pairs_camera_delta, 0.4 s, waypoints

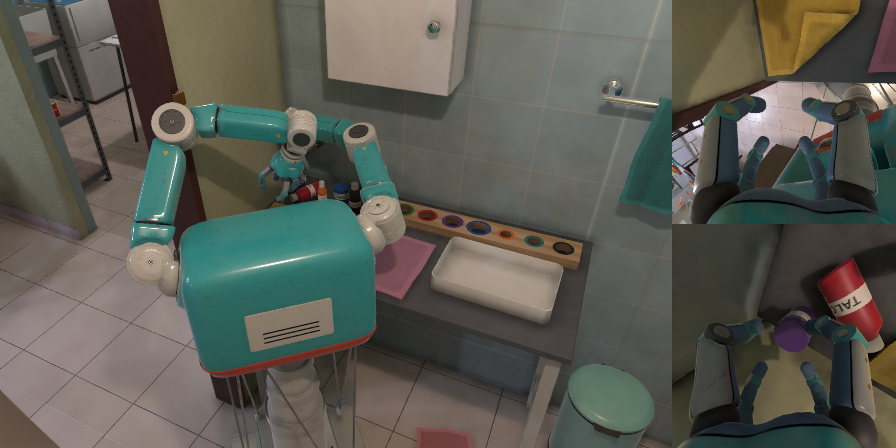R -135 -208 1857, 5 54 84, -72 60 -35, 62, tips 0 -38 123, 38 0 123, 0 38 123, -38 0 123. L -153 -98 1404, -35 58 74, 92 7 38, 56, tips 0 34 123, 35 0 123, 0 -35 123, -35 0 123. Base. Camera 1020, -3 -81 -59

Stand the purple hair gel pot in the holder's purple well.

R: position x=+1 y=+19 z=+14 rotation rx=+0.0 ry=-0.1 rz=+0.0 grip=-4 thumb thumb_x=+0 thumb_y=+4 thumb_z=+0 index index_x=-4 index_y=+0 index_z=+0 middle middle_x=+0 middle_y=-4 middle_z=+0 ring ring_x=+4 ring_y=+0 ring_z=+0 | L: position x=+0 y=+0 z=+0 grip=+1 thumb thumb_x=+0 thumb_y=+0 thumb_z=+0 index index_x=+0 index_y=+0 index_z=+0 middle middle_x=+0 middle_y=+0 middle_z=+0 ring ring_x=+0 ring_y=+0 ring_z=+0 | base forward=+0 left=+0 turn_left=+0.0
